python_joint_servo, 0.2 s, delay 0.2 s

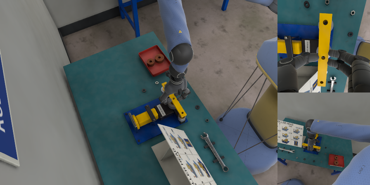R joints 109 36 -117 124 -69 2 -8, 621 -154 122, 3 0 -100, -100 -6 -3, 23, tips 0 -25 158, 15 21 160, -15 21 159. Torso joints 751. Base. Camera 909 352 1182, -11 -50 -86, -93 35 -8
arm.servo_j([1.904, 0.633, -2.044, 2.173, -1.201, 0.040, -0.144])
arm.gripper.move(0.023)
arm.move_thumb(0.000, -0.025, 0.158)
arm.move_index(0.015, 0.021, 0.160)
arm.move_middle(-0.015, 0.021, 0.159)
torso.move(0.751)
base.move(0.000, 0.000, 0.000)

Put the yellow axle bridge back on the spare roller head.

arm.servo_j([1.901, 0.634, -2.046, 2.178, -1.200, 0.035, -0.141])
arm.gripper.move(0.008)
arm.move_thumb(0.000, -0.016, 0.155)
arm.move_index(0.015, 0.014, 0.157)
arm.move_middle(-0.015, 0.014, 0.157)
